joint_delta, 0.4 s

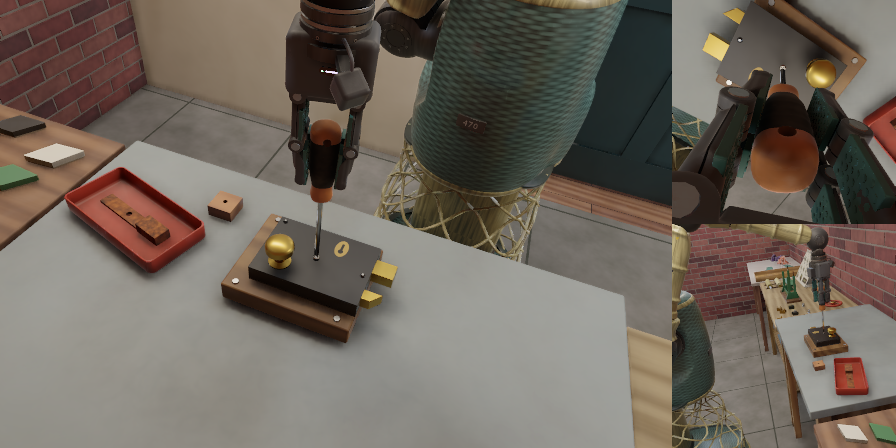R joints 161 -11 7 91 9 -68 163, 733 -55 218, 1 0 -100, 40 -91 1, 30. Torso joints 433. Camera 1107 143 540, -65 -30 -70, -49 87 8

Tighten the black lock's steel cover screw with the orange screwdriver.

R480601607491361489160470
